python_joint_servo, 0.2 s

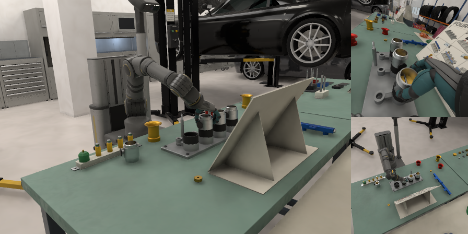R joints 39 31 31 78 30 79 -59, 490 11 101, -36 28 -89, 63 78 0, 52, tips 14 7 105, 19 72 105, 3 72 105. Torso joints 430. Base. Camera 1139 -804 419, -68 68 -28, 71 70 -4
arm.servo_j([0.675, 0.537, 0.545, 1.367, 0.518, 1.385, -1.036])
arm.gripper.move(0.052)
arm.move_thumb(0.014, 0.007, 0.105)
arm.move_index(0.019, 0.072, 0.105)
arm.move_middle(0.003, 0.072, 0.105)
torso.move(0.430)
base.move(0.000, 0.000, 0.000)

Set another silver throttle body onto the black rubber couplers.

arm.servo_j([0.671, 0.525, 0.547, 1.332, 0.519, 1.420, -1.008])
arm.gripper.move(0.070)
arm.move_thumb(0.013, -0.002, 0.104)
arm.move_index(0.018, 0.083, 0.104)
arm.move_middle(0.003, 0.082, 0.105)
